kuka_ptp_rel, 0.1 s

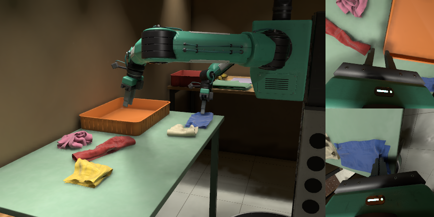R joints 84 67 -116 122 -93 44 -138, 427 -247 21, 1 42 -91, 14 -90 -42, 2. L joints 96 43 -103 102 79 -72 61, 646 210 163, 27 0 -96, -1 -100 0, 30. Torso joints 641. Base. Camera 19 1396 489, 35 -90 -26, -93 -36 -1

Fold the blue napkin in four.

R: PTP_REL {A1 -1.32, A2 0.26, A3 1.62, A4 0.02, A5 -0.22, A6 0.64, A7 -0.06}
R: GRIP(3.4)
